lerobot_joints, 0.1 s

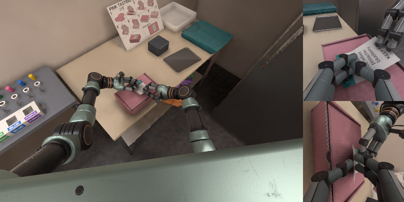R joints 2 -4 90 53 -63 -60, 540 -35 106, 47 75 -47, 42 27 87, 0, tips 0 -8 144, 12 9 146, -12 10 147. L joints 32 -2 45 62 -74 -8, 603 14 89, 15 -87 -47, -99 -16 -2, 0, tips 0 -1 142, 12 0 145, -12 5 141. Torso joints 803. Base. Camera 115 -8 747, 49 -6 -87, -13 -99 0
{"right_j1.pos": 2.3, "right_j2.pos": -4.5, "right_j3.pos": 89.7, "right_j4.pos": 52.6, "right_j5.pos": -62.7, "right_j6.pos": -59.6, "right_grip.pos": 0, "right_thumb_x.pos": 0.0, "right_thumb_y.pos": -8.3, "right_thumb_z.pos": 143.7, "right_index_x.pos": 11.5, "right_index_y.pos": 8.9, "right_index_z.pos": 146.0, "right_middle_x.pos": -11.5, "right_middle_y.pos": 9.7, "right_middle_z.pos": 146.7, "left_j1.pos": 32.5, "left_j2.pos": -2.0, "left_j3.pos": 44.8, "left_j4.pos": 62.2, "left_j5.pos": -74.3, "left_j6.pos": -7.7, "left_grip.pos": 0, "left_thumb_x.pos": 0.0, "left_thumb_y.pos": -0.9, "left_thumb_z.pos": 141.9, "left_index_x.pos": 11.5, "left_index_y.pos": -0.3, "left_index_z.pos": 144.6, "left_middle_x.pos": -11.5, "left_middle_y.pos": 4.8, "left_middle_z.pos": 141.0, "t1.pos": 802.8, "forward.pos": 0.0, "left.pos": 0.0, "turn_left.pos": 0.0}

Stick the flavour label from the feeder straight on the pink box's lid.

{"right_j1.pos": 2.6, "right_j2.pos": -4.2, "right_j3.pos": 89.5, "right_j4.pos": 52.7, "right_j5.pos": -62.8, "right_j6.pos": -59.5, "right_grip.pos": 0, "right_thumb_x.pos": 0.0, "right_thumb_y.pos": -7.4, "right_thumb_z.pos": 142.7, "right_index_x.pos": 11.5, "right_index_y.pos": 8.3, "right_index_z.pos": 145.9, "right_middle_x.pos": -11.5, "right_middle_y.pos": 9.1, "right_middle_z.pos": 146.6, "left_j1.pos": 32.6, "left_j2.pos": -2.0, "left_j3.pos": 42.5, "left_j4.pos": 61.7, "left_j5.pos": -73.5, "left_j6.pos": -9.0, "left_grip.pos": 0, "left_thumb_x.pos": 0.0, "left_thumb_y.pos": -20.4, "left_thumb_z.pos": 128.5, "left_index_x.pos": 11.5, "left_index_y.pos": 16.7, "left_index_z.pos": 134.9, "left_middle_x.pos": -11.5, "left_middle_y.pos": 16.3, "left_middle_z.pos": 135.3, "t1.pos": 801.9, "forward.pos": 0.1, "left.pos": 0.0, "turn_left.pos": 0.0}
